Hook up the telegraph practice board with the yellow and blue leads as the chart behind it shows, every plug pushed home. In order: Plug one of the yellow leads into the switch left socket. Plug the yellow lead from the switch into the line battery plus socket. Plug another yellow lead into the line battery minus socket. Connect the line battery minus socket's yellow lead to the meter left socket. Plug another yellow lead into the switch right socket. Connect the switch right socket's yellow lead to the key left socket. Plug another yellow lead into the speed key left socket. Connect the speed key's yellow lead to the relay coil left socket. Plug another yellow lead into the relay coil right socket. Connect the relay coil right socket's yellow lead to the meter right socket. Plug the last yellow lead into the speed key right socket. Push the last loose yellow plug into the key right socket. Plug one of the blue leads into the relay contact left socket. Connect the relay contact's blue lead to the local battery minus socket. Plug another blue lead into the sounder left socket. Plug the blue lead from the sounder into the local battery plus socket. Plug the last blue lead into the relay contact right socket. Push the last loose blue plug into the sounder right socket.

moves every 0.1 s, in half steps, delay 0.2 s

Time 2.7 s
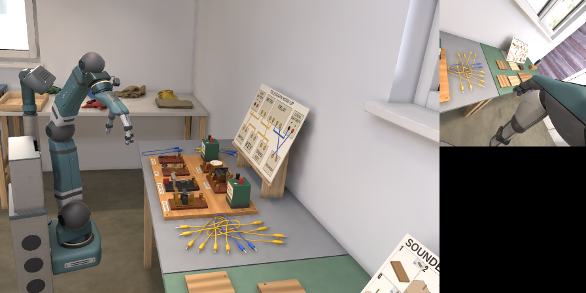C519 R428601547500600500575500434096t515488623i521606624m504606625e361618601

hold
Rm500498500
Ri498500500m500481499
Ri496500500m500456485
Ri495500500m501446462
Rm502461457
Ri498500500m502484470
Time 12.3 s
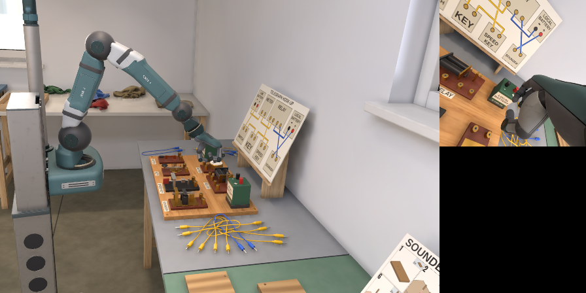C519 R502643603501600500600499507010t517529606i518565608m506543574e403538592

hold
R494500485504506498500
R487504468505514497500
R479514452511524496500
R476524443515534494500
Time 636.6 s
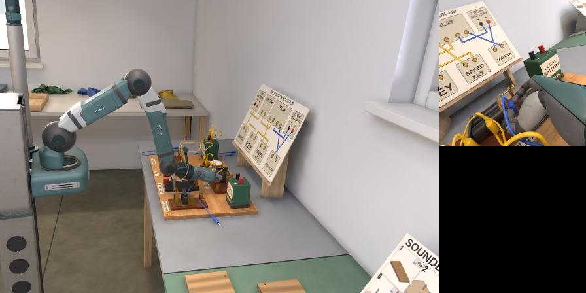C519 R511672641550539577583504444008t518530607i518562608m507544574e432570606

R499488498506500490500
R499496498503500496500
R500500500
hold
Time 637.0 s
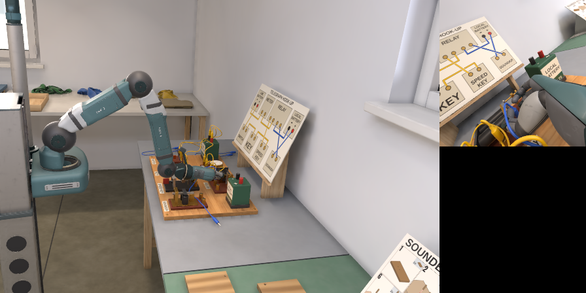C519 R511668640554529579583500444007t518531607i518562608m507544574e433571606

Rt500505500i501495500
hold
Ri501494500
Ri500494500
Rt500502500i500495500
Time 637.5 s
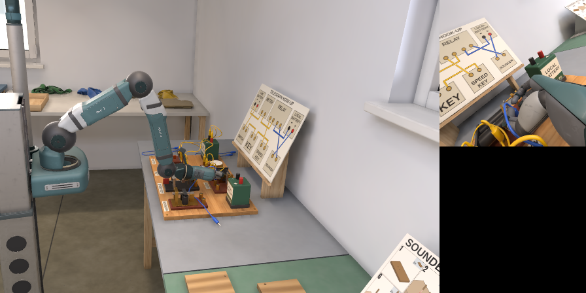C519 R511668640554529579583500444002t518534607i519559608m507544574e433571606

Ri501495499
Rt500503498i501495497
Rt502513492i503486491m500500498
Rt503522485i505479483m500500497
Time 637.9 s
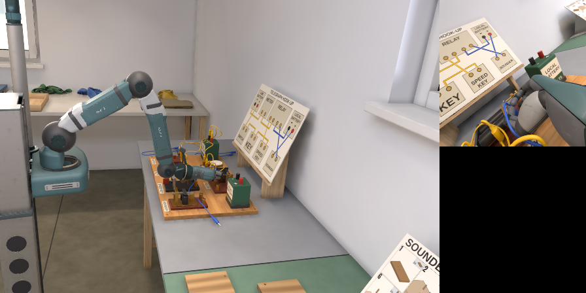C519 R511668640554529579583500444000t518536607i519553609m507544574e433571606

Rt504524483i506477481m500500497
Rt503520486i505480484m500500497
Rt502516490i504483488m500500497
Rt502513493i503487491m500500497
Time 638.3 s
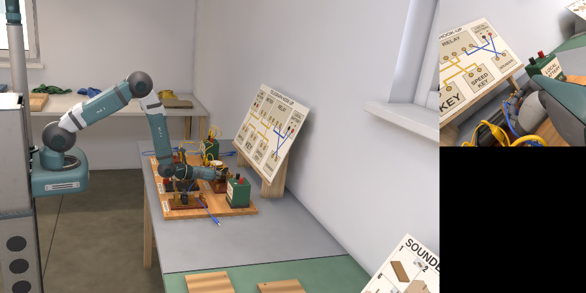C519 R511668640554529579583500444000t518538606i519552608m507544571e433571606

Rt501511494i502488492m500500497
Ri503488492m500500497
hold
R499504498m500500497
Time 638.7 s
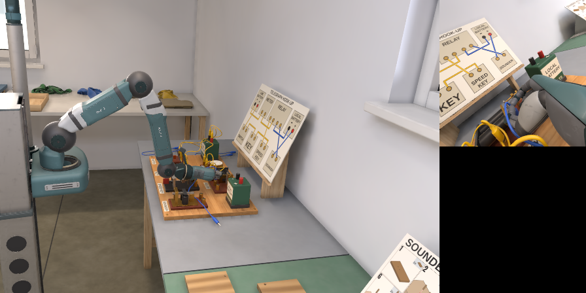C519 R511668640554529579583500444000t518537606i519552608m507544567e433571606

R496510497t502514492i503486490
R496514497t502517490i504484488m500501498
R497516499t502519488i504482486
R500518500t503521486i505480484
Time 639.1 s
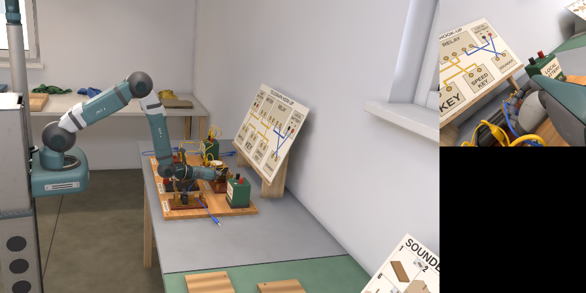C519 R511668640554529579583500444000t518537606i519552608m507544564e433572606

R500522500t503523484i505478481
R500524500t503524484
R497524499
R496522500
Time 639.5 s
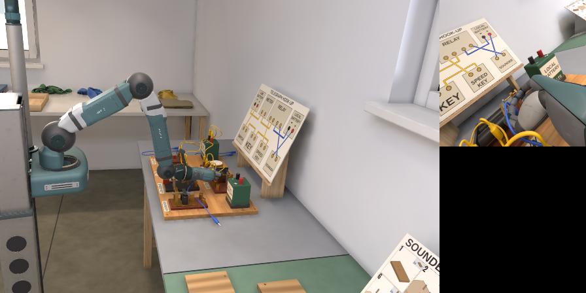C519 R511669640554528579583499444000t518538606i519552608m507545563e434573607

R496526500
hold
hold
R496518497
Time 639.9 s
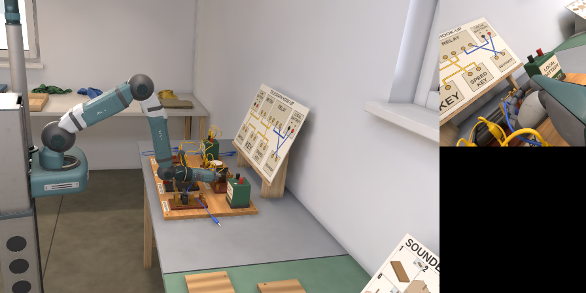C519 R511670640554528579583499444000t519538606i519552608m507545563e435574607

R498510496
R498502496
R498498496
R499496498
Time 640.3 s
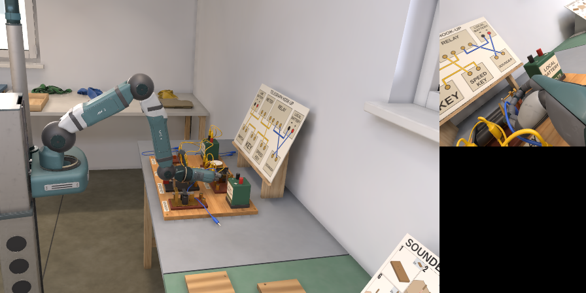C519 R511670640554529579583500444000t519538606i519552608m507545563e434573607

R499496498t503523483i506477480
hold
hold
Rt502521485i505480482m500500501
Rt501510493i502492491m500498503
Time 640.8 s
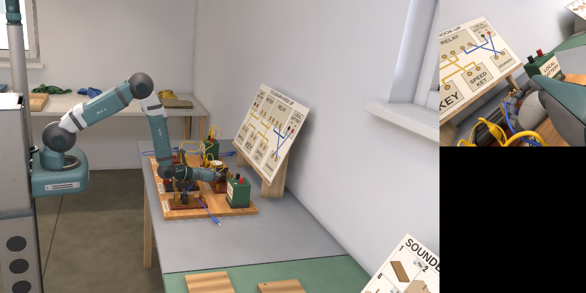C519 R511669640554529579583500444000t518538606i519552609m507545563e434572607

Rt499497499i499508498m499500506
Rt499490502i498513499m499501508
Rt499488503i497514500m500500506
Rt500489502i499508501m500499505
Rt500494500i500502501
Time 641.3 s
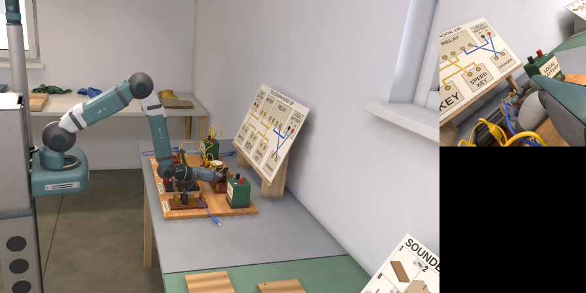C519 R511669640554529579583500444006t517533607i518562607m506544570e434572606

Rt500497499
Rt500499499i500499500
Rt500500499
R494494494500500500500
R486480483500502500500t500501500
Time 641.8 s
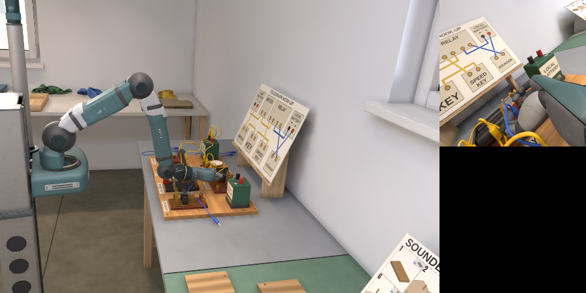C519 R511669640554529579583500444015t517525607i518566608m506543574e434572606

R482460471498504501500t500501500
R481436465496504500500t500501500
R483432461482502501500t500501500
R490446457467500502500t501501500
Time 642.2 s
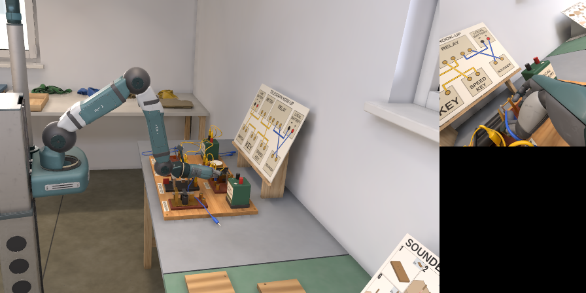C519 R508663636555530577581500442013t517527606i518566608m506543574e431568604

R498466455456496503500
R502480458451494506500
R500490459449492507500
R502494458452490508500
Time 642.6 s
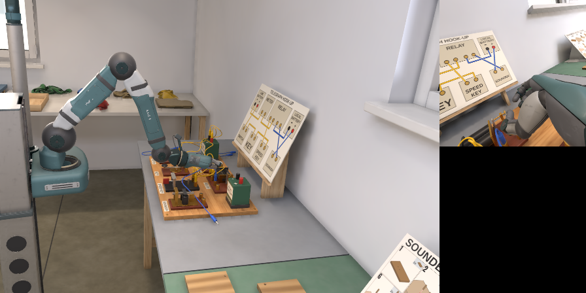C519 R507653626554550567582486445012t517528606i518566608m506543574e420554598

R503496455452488508500
R503500455453488510500
R500504454453486510500
R502506453454484511500
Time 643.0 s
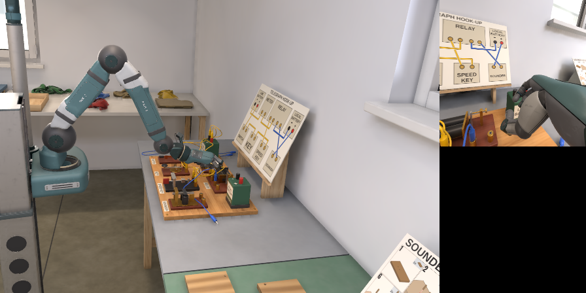C519 R507653616546575548587473460012t518528606i518566608m506543574e413549593

R504510452454482511500
R503514451457482512500
R502518449457480512500
R501520447458478514500
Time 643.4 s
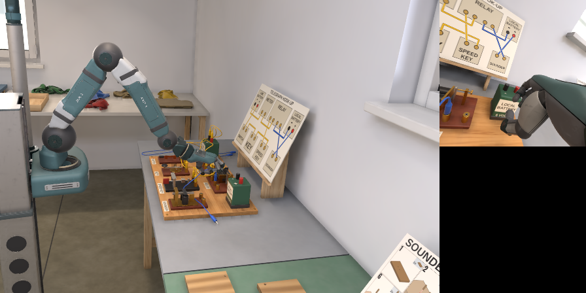C519 R507656605534591524594470482012t518528606i518566608m506543574e410546590

R502524444458478516500
R503528443460476515500
R502534442461476517500
R500542438464476517500
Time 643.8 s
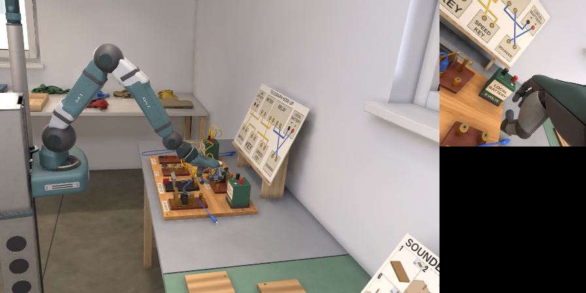C519 R506661593522598498597478506012t518528606i518566608m506543574e411547587

R500546436467478515500
R501546440474484512500
R500540450486492508500
R499532464495500503500
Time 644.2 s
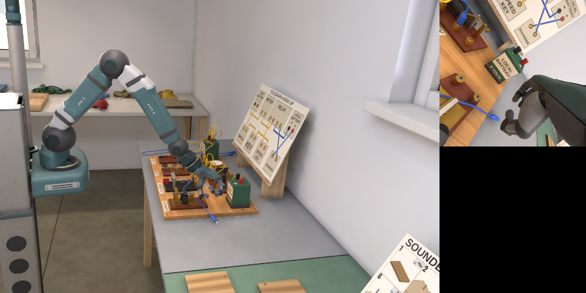C519 R506670579513596476596494527012t518528606i518566608m506543574e417551583

R500522475498504501500
R500512484
R500506491
R500504496
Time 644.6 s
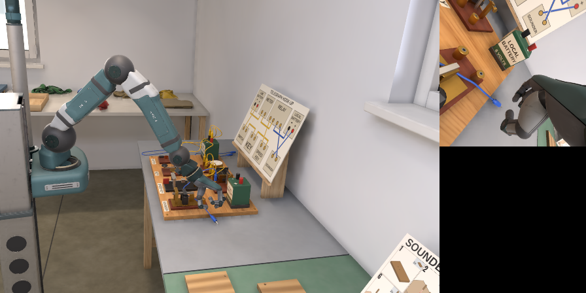C519 R506676572510595472596498527012t518528606i518566608m506543574e422555580

hold
hold
hold
R506514506499498498500t500498500i500502500
R512530514497494499500
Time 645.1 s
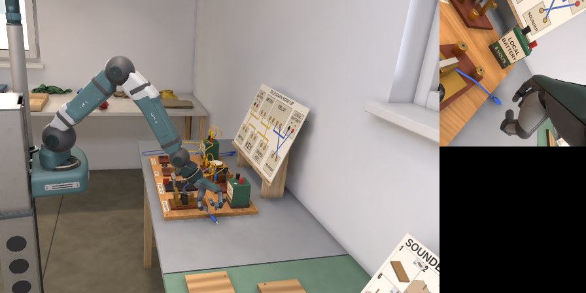C519 R506677571510595471596498527012t518528606i518566608m506543574e422556580

R515542515497492499500
R511546512497494499500
R507536508
R502524504
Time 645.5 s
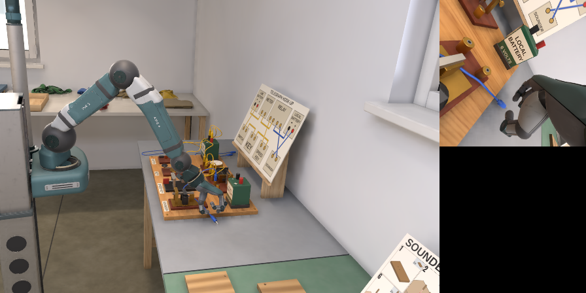C519 R509683573512595470595498530014t517527606i518568608m506543574e427560580

R501512502
R500508500
hold
hold
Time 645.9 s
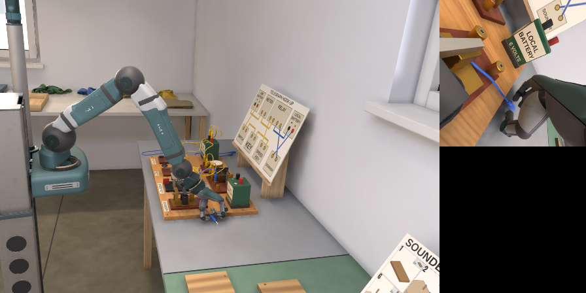C519 R509689574512595470595498532014t517527606i518568608m506543574e430564580

hold
Rt500505500i500495500
R500502500
Ri500495500
Ri501495500
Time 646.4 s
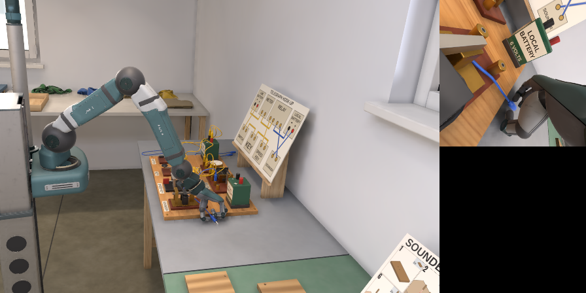C519 R509689574512595470595498532011t518529606i517565608m506543574e431564580

Rt500501500
Rt500502500i500498500
Rt500499500
Rt501505497i501493496m500500499
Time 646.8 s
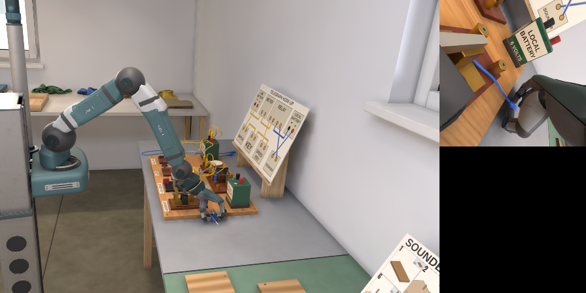C519 R509690574512595470595498532005t518532606i518560608m506543574e431564580

Rt502512494i503487493m500500497
Rt502513494i503487493m500500497
Rt500509496i501490495m500500497
Rt500505499i497493497m500500497
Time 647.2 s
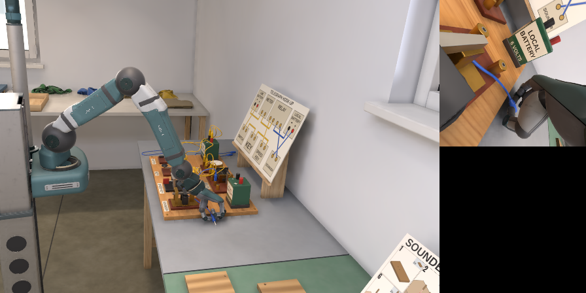C519 R509690574512595470595498532000t518535604i521557607m506543572e431564580

Rt501502500i496495498m500500497
Rt502501500i500496498m500500497
Ri500497498m500500497
R500498500t501500500i500498499m500500497
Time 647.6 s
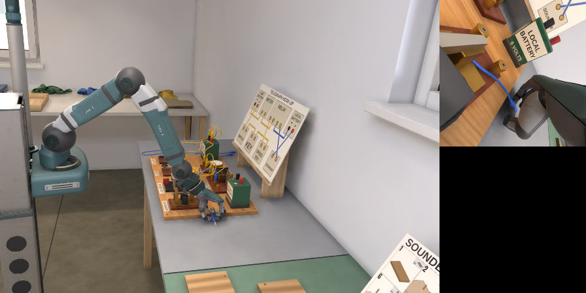C519 R509689574512595470595498532000t518535606i518557608m506543568e431564580

R500496500t500499500m500501499
Ri500499499m500501501
Rt499499500m500500503
Rm500500503
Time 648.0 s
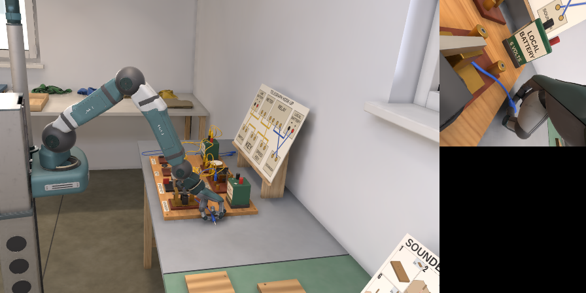C519 R509689574512595470595498532002t519534606i518558608m506544565e431564580

Rm500500503
Rt500502499i500498499m500500503
Rt501507497i501493497m500500501
Rt501513494i502488494m500500498
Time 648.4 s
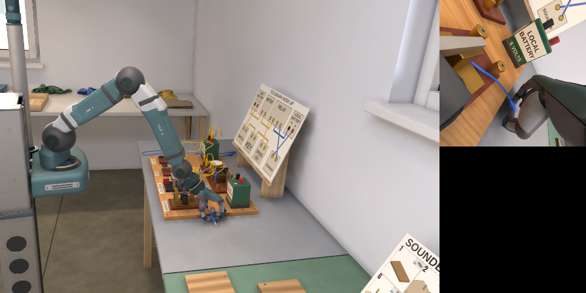C519 R509689574512595470595498532003t518533606i518558608m506544569e430564580

Rt502514493i503486492m500500497
Rt501514493i503485491m500500497
Rt501514493m500500497
Rt502514493m500500497
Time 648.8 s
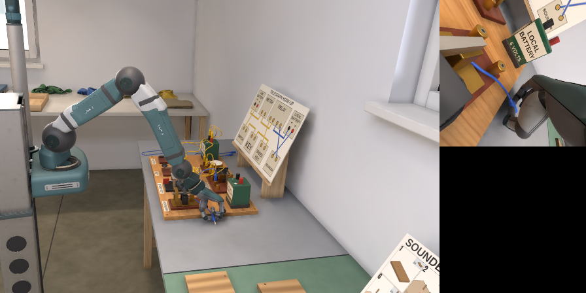C519 R509689574512595470595498532000t518535605i519556608m506544567e430564580

hold
Rm500501498
Rt502516492i503483489
R500496500t502517491i503483488
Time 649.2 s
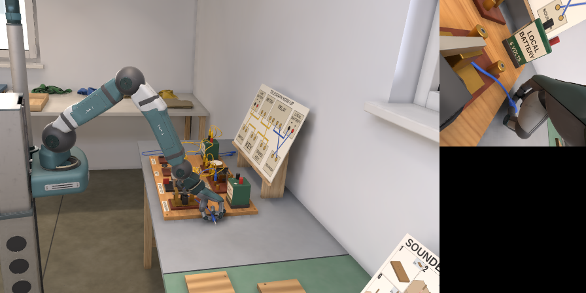C519 R509689574512595470595498532000t518535605i519556608m506544564e430564580

R500490500
R500480500
R499474498
R499466498
